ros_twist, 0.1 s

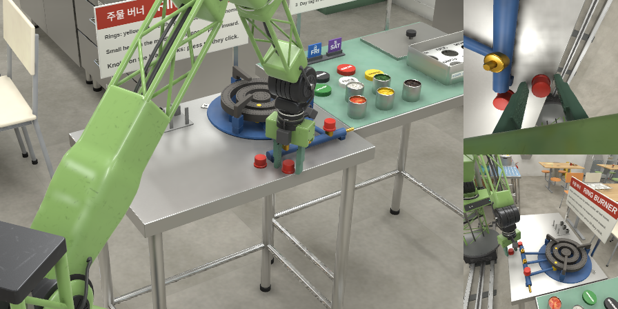R 830 -200 805, -1 0 -100, -14 -99 0, 48. Base. Camera -737 -646 1842, 80 30 -52, 36 -93 0

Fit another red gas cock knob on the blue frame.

twist: {linear: {x: -0.002, y: 0.000, z: 0.005}, angular: {x: -0.04, y: -0.07, z: 0.00}}
gripper: {position: 0.008}
cmd_vel: {linear: {x: 0.000, y: 0.000}, angular: {z: 0.00}}
